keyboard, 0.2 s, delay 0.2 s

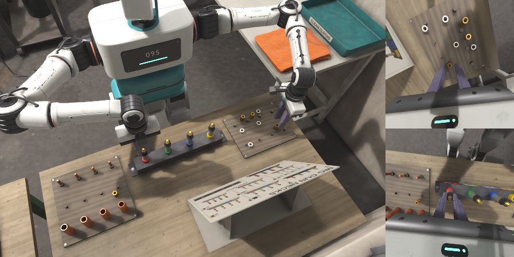R -146 881 439, 0 100 0, 93 0 37, 19. L 385 928 608, 0 100 0, -17 0 98, 32. Base. Camera 991, 3 85 52, 100 -3 0

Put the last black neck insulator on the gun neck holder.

R> x19 L> a1 f13
